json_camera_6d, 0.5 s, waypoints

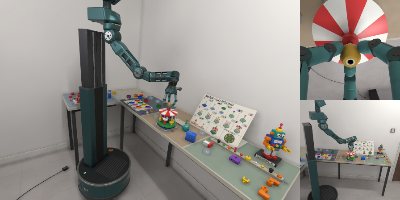R 153 33 1172, -9 95 31, -2 31 -95, 24, tips 0 -20 151, 18 10 152, -18 11 152. Base. Camera 1391, 9 -94 -32
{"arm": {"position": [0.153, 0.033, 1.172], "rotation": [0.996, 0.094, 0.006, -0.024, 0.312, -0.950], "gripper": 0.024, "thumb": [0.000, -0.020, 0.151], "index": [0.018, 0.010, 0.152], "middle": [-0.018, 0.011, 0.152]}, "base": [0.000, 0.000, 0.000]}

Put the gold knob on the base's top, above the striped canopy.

{"arm": {"position": [0.151, 0.045, 1.177], "rotation": [0.996, 0.091, 0.012, -0.017, 0.313, -0.950], "gripper": 0.009, "thumb": [0.000, -0.008, 0.146], "index": [0.003, 0.002, 0.144], "middle": [-0.005, 0.002, 0.145]}, "base": [0.000, 0.000, 0.000]}
